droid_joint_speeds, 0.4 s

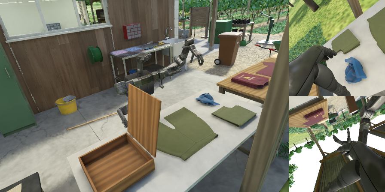R joints 130 28 -93 106 29 -1 -27, 473 138 455, 69 65 33, -56 76 -32, 96, tips 15 -12 123, 21 106 124, 4 106 125, -13 107 122, -28 104 102. L joints 162 72 -96 85 97 -109 14, 382 466 419, 0 0 -100, -100 0 0, 96, tips 15 12 123, 21 -106 124, 4 -106 125, -13 -107 122, -28 -104 102. Torso joints 186. Base. Camera 1461 -901 982, -74 49 -47, 59 80 -9

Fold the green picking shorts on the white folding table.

[-0.30, 0.25, 0.04, 0.58, 0.93, -1.05, 1.08, 0.00, 0.000, 0.000, 0.000, 0.000, 0.000, 0.000, 0.000, 0.000, 0.000, 0.000, 0.000, 0.000, 0.000, 0.000, 0.000, 0.00, 0.00, 0.00, 0.00, 0.00, 0.00, 0.00, 0.00, 0.000, 0.000, 0.000, 0.000, 0.000, 0.000, 0.000, 0.000, 0.000, 0.000, 0.000, 0.000, 0.000, 0.000, 0.000, 0.000, 0.000, 0.000, 0.000]
